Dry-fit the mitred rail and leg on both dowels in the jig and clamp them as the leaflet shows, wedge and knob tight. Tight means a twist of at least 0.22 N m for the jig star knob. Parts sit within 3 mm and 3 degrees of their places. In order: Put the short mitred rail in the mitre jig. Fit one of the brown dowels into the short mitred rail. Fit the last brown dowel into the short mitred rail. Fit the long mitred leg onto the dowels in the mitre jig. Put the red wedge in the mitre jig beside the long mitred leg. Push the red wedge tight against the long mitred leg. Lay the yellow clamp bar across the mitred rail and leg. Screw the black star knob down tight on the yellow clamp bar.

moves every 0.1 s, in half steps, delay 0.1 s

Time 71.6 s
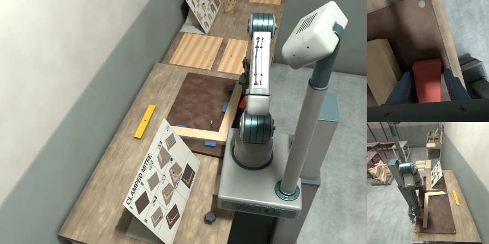C548 R571826594506599510586500449051e564691545

R502500503
R511502519495500503500
R520504535488500507500e539530515
R527506542485500511500e545538518
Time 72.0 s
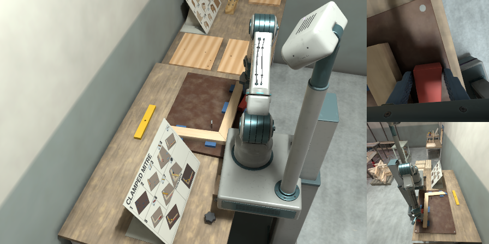C548 R573827597504600506586499449051e568694547

R522506538487500510500e540536516
R513502522e524522509
hold
hold
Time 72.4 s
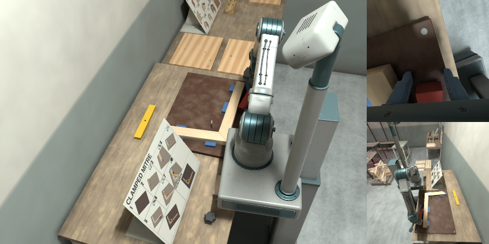C548 R577827603500600500586500449051e573699549

R502500499500500500500
hold
R500500500500500500460
R497500499500500500460
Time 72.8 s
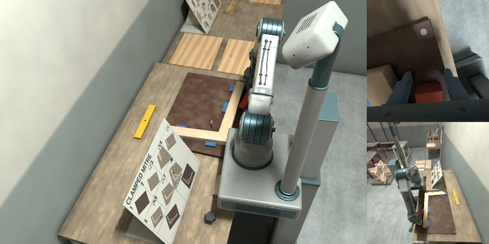C548 R577827603500600500586500449042e574699549

R499500498500500500460
R500500500500500500488
hold
hold
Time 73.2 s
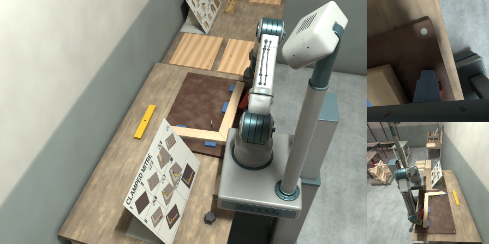C548 R577827603500600500586500449000e573699549

R494500494500496500500
R484500484500492500500
R475500477500488500500
R473500474500488500500
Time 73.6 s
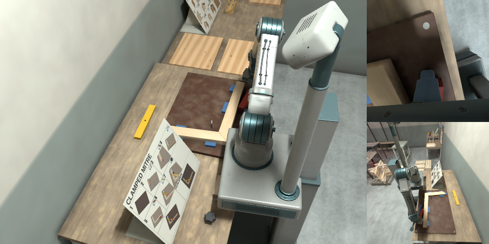C548 R574827600500600500588500453000e572698548

R473500474500488500500
R473498474500486500500
R473498474500486500500
R475500473500488500500
